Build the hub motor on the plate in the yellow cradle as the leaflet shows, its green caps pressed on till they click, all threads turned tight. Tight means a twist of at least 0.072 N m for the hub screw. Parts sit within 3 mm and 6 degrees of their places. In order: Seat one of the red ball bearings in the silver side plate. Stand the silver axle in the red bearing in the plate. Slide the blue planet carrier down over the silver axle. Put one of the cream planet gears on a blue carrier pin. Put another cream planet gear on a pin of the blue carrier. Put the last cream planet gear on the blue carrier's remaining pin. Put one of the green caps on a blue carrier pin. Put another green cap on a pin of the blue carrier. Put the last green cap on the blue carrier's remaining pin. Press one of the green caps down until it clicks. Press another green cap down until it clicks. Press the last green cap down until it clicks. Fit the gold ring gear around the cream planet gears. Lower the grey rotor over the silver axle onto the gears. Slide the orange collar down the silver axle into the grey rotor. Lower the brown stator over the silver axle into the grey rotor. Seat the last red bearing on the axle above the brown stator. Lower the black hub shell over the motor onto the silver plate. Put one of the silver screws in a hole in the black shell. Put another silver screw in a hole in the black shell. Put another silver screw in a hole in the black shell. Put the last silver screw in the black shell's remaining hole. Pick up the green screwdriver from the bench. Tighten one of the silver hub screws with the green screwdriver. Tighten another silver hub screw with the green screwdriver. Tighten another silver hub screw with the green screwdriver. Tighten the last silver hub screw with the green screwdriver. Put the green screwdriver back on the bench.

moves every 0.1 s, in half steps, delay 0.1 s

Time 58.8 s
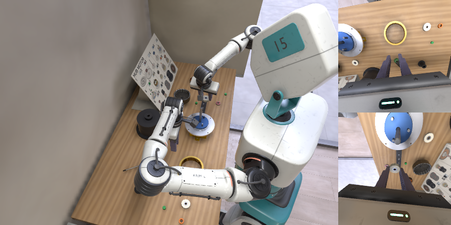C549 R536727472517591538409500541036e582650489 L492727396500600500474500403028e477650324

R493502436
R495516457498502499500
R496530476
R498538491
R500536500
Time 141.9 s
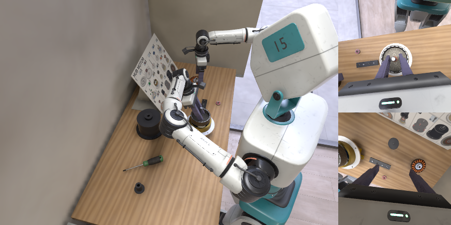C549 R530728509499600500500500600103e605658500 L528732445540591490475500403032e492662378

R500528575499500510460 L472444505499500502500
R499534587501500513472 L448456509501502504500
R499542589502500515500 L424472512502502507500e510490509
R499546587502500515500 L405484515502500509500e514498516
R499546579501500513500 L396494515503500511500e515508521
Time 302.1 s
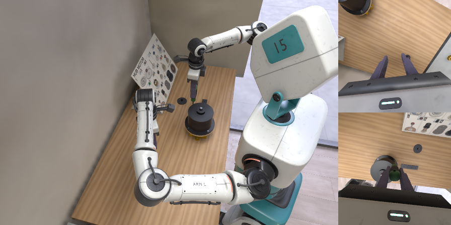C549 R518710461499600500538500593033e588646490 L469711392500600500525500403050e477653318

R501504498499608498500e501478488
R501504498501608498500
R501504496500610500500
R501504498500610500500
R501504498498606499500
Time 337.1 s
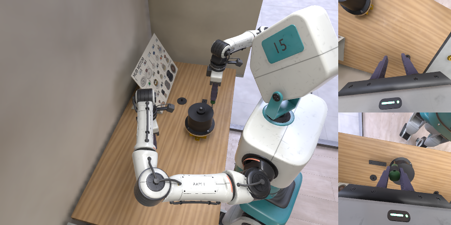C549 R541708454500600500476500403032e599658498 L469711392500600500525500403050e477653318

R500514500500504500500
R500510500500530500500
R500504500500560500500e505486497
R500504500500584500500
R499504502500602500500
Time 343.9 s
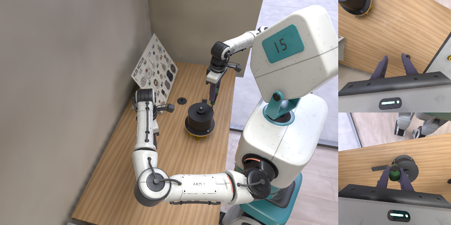C549 R541710454500600500439500420032e600658499 L469711392500600500525500403050e477653318

R500504500500610500500
R500504500500610500500e509480496
R499504502500610500500
R502504501500610500500
R502504501499610502500
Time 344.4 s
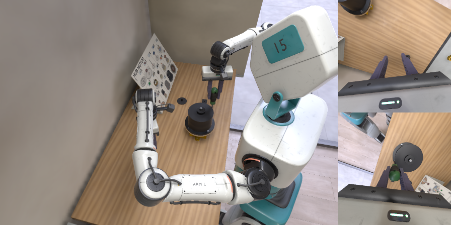C549 R541710454500600500401500512032e602652497 L469711392500600500525500403050e477653318

R502504501499610502500e512480495
R500504500500610500500
R500504500500610500500
R502504501500610500500e510478492
R502504501500610500500
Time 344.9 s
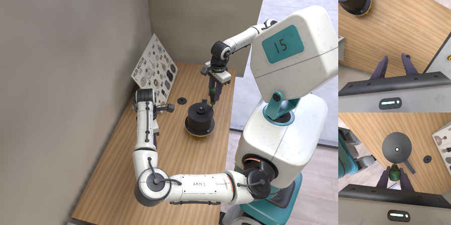C549 R542710454500600500460500592032e604648496 L469711392500600500525500403050e477653318

R502504501500610500500
R501504498500610500500
R501504498500610500500e506474487
R501504498500610500500
R501504498500610500500
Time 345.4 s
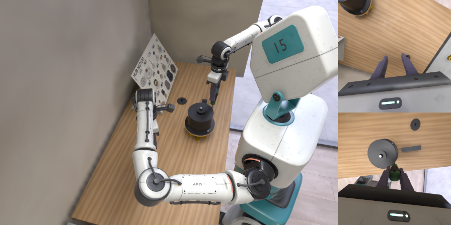C549 R542710454500600500559500580032e606642494 L469711392500600500525500403050e477654318

R500504500500610500500
R500504500500606500500e506472485
R500504500500592500500
R500504500500574500500
R500504500500544500500
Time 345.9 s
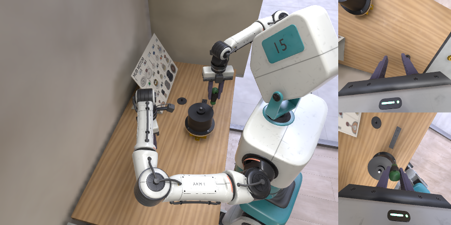C549 R542710454500600500600500495032e608635490 L469711392500600500525500403050e477653318

hold
hold
R500496500
R500488500500496500500
R500488500500470500500
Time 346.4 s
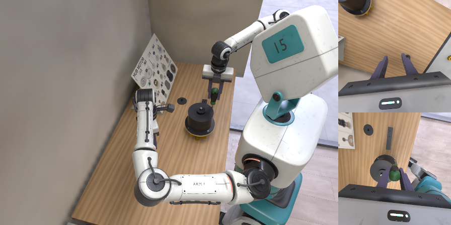C549 R542710454500600500597500476032e608634489 L469711392500600500525500403050e477653318

R500496500500440500500
R500500500501416498500e493516511
R500500500500400500500
R500500500500392500500
R499500502500392500500
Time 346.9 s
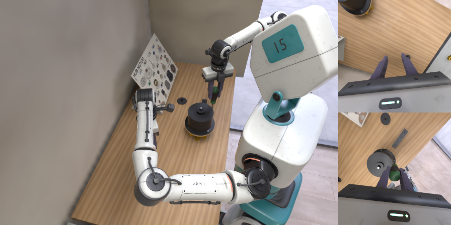C549 R542708454500600500593500536032e607637492 L469711392500600500525500403050e477653318

R499500502500392500500e495520509
R499500502500392500500
R500498500500392500500
R500500500500392500500
R500500500500392500500e494518507
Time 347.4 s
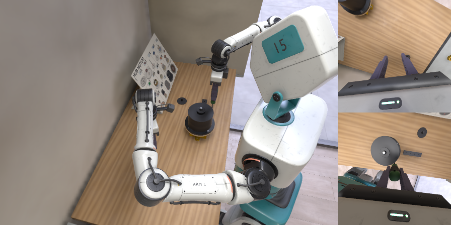C549 R542708454500600500516500599032e605644495 L469711392500600500525500403050e477654318

R500500500500392500500
R498500499500392500500
R498500501500392500500e492518506
R498500499500390500500
R500500500500390500500
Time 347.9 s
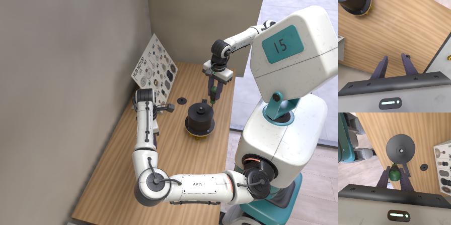C549 R542708454500600500423500564032e603650497 L469711392500600500525500403050e477653318

R500500500501392498500e491516504
R500500500501392498500
R499500498500392500500
R499500498500392500500e493512502
R501500498500392500500
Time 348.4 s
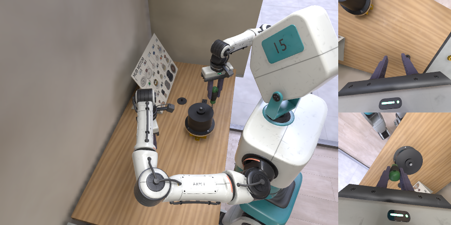C549 R541708454500600500406500465032e601655498 L469711392500600500525500403050e477653318

R501498498500394500500
R500500500500408500500
R500500500502426501500
R500500500502458501500
R501500498500486500500
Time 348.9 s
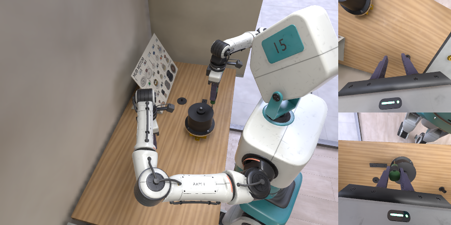C549 R541708454500600500464500407032e599660499 L469711392500600500525500403050e477653318

hold
hold
R500508500
R500514500500506500500
R499510502500530500500e506492500
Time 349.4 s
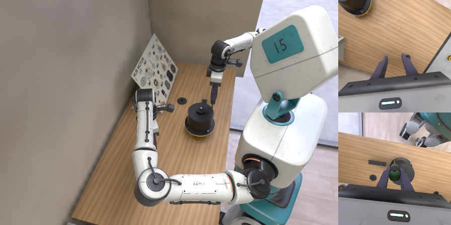C549 R541709454500600500476500403032e598660499 L469711392500600500525500403050e477653318

R500504500500556500500
R500504500500582500500
R499504502500598500500
R499504502498604499500
R499504502500606500500e511482499
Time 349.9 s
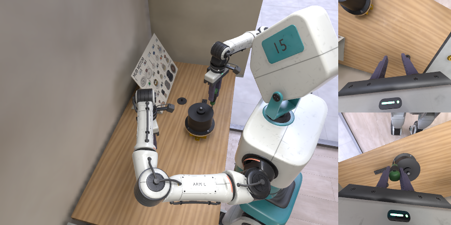C549 R541710454500600500426500433032e600658499 L469711392500600500525500403050e477654318

R502504501500606500500
R502504501500606500500
R502504501500606500500e509482496
R502504501500608500500
R502504501500608500500
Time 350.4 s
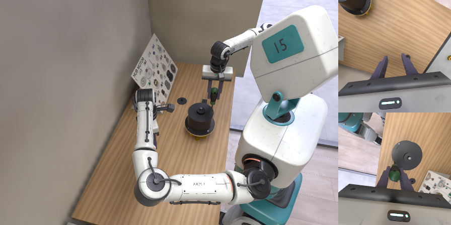C549 R542710454500600500404500526032e602653498 L469711392500600500525500403050e477653318

R502504501500606500500
R500504500500606500500e508480494
R502504501500606500500
R502504501500606500500
R502504501500606500500e508478492
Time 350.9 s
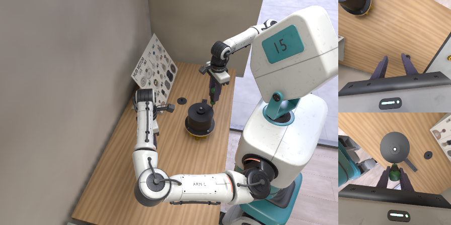C549 R542710454500600500471500596032e604648496 L469711392500600500525500403050e477654318

R500504500500606500500
R501504498500606500500
R501504498500606500500
R501504498500606500500e505476489
R501504498500606500500
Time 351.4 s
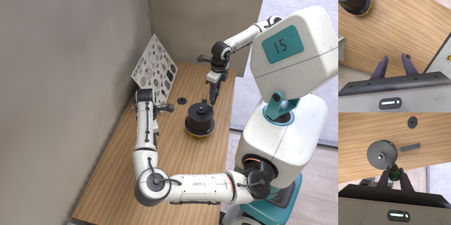C549 R542710454500600500566500575032e606643494 L469711392500600500525500403050e477654318

R501504498500602500500
R500504500500588500500e503480488
R500504500498572499500
R500504500500556500500
R500504500500540500500
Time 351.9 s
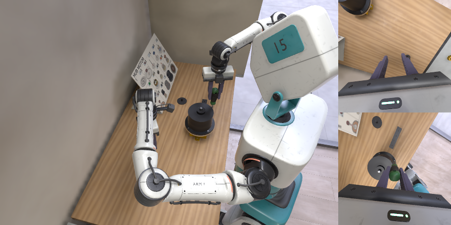C549 R542710454500600500600500499032e607637491 L469711392500600500525500403050e477653318

R500504500500524500500
hold
hold
R502488501
R506472500500500500500
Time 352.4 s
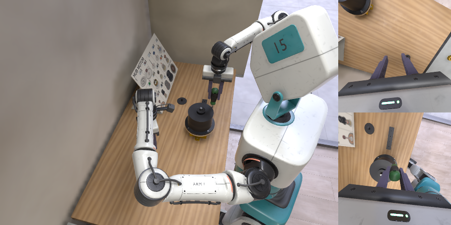C549 R542710454500600500598500480032e607636490 L469711392500600500525500403050e477653318

R517468492500494500500
R524484480501484498500
R521494460501476498500
R512498441500470500500e483482485
R496500424500466500500e461478475
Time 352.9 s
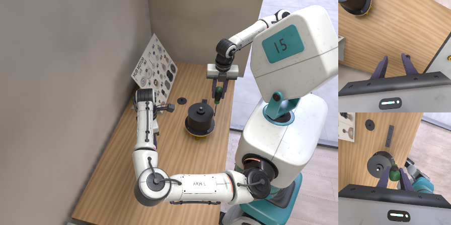C549 R546705449500600500600500490032e609634490 L469711392500600500525500403050e477653318

R481500418498464499500e441480467
R467500431498466499500
R462500450498472499500
R461504475498480501500
R464504494499482502500
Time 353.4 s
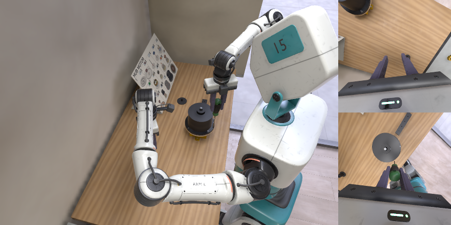C549 R540705430501600500598499522032e594630482 L469711392500600500525500403050e477653318

R479502501500466500500
R494502500500444500500
R499500502499422502500
R501500502500406500500
R501500502500400500500
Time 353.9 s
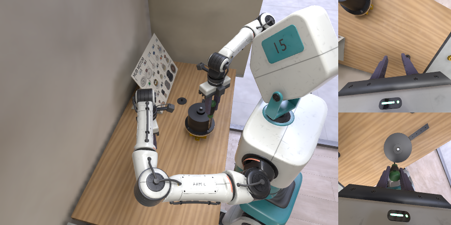C549 R535706430500600500579500562032e589634483 L469711392500600500525500403050e477653318

R499500502500400500500e489526511
R499500502500400500500
R498500499500400500500
R500500500500400500500
R500500500500400500500e490524508
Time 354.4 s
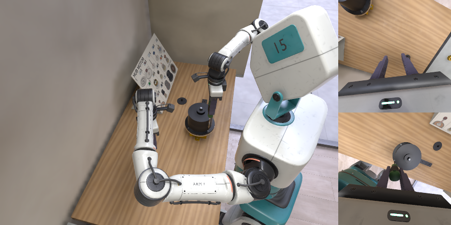C549 R535706430500600500494500600032e585643486 L469711392500600500525500403050e477653318

R500500500500400500500
R498500499500400500500
R498500499500398500500
R498500499500398500500e489522503
R500500500500400500500
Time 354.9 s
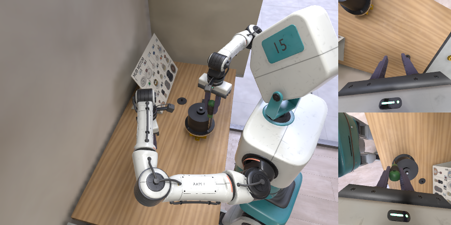C549 R535706430500600500414500552032e582650488 L469711392500600500525500403050e477653318

R500498500500400500500
R501500498501400498500e492508498
R499500498502400501500e499496498
R501500498500398500500
R500500500500398500500e500498500
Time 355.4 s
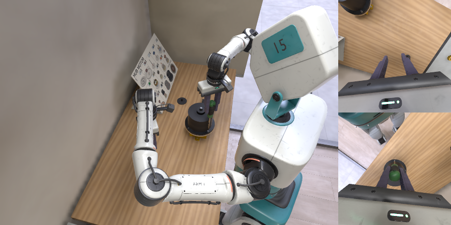C549 R535706430500600500409500459032e579654488 L469711392500600500525500403050e477654318

R500500500500400500500e502492499
R501498498500400500500e502494499
R501500498500398500500e501496498
R500498500500402500500
R502500501500414500500
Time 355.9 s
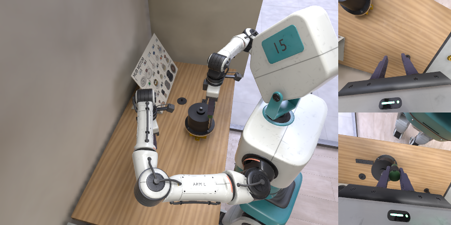C549 R535706430500600500483500402032e579654488 L469711392500600500525500403050e477654318

R502500501500432500500
R500500500502462501500
R500500500502488501500
R500500500500498500500
hold
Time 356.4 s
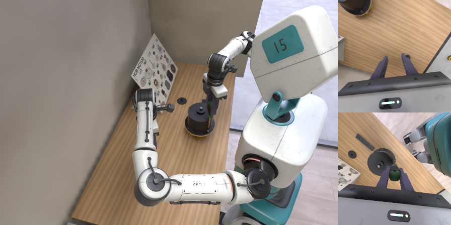C549 R535706430500600501533500406032e578657488 L469711392500600500525500403050e477653318

hold
R500504500
R500508500
R500510500
R500510500
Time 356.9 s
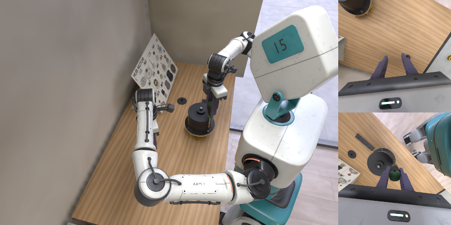C549 R535707430500600500533500406032e578658489 L469711392500600500525500403050e477653318

R500510500
R500510500
hold
hold
R500504500498528499500e508490502
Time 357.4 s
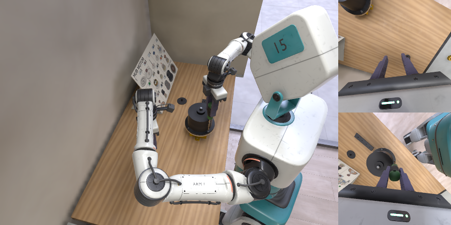C549 R535709430500600500533500406032e578659489 L469711392500600500525500403050e477653318

R499504502498562499500
R500504500500586500500
R500504500500600500500
R499504502500606500500e513476499
R499504502498608499500
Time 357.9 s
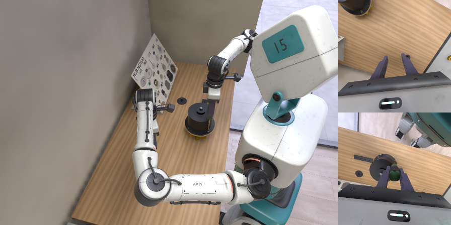C549 R535709430500600500483500401032e580655489 L469711392500600500525500403050e477653318

R499504502500608500500
R500504500500608500500e512472495
R500504500500608500500
R500504500500608500500
R501504502500608500500e514472494
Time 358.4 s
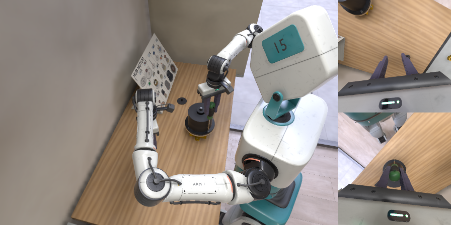C549 R535709430500600500404500472032e583647488 L469711392500600500525500403050e477653318

R501504502500610500500
R502504501500610500500
R502504501500608500500e514468487
R500504500500608500500
R500504500500608500500
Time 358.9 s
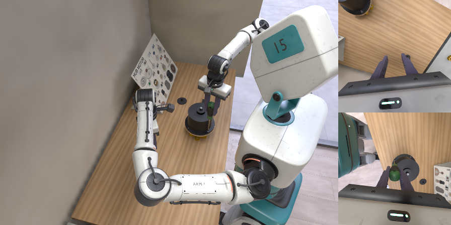C549 R535709430500600500420500561032e587640485 L469711392500600500525500403050e477654318

R501504498500608500500e513468483
R502504499500608500500
R502504499500608500500
R501504498500608500500e513464477
R501504498500608500500
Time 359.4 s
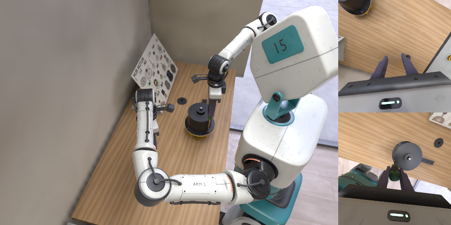C549 R535709430500600500521500598032e590631481 L469711392500600500525500403050e477654318

R501504498500608500500
R501504498500608500500
R500504500500606500500e511464466
R500504500500592500500
R498504499500574500500
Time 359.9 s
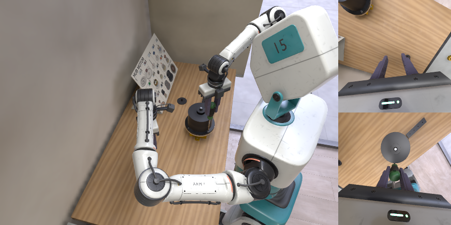C549 R535709430500600500594500534032e594622473 L469711392500600500525500403050e477653318

R498504499500542500500
R500504500500514500500
hold
hold
R500496500
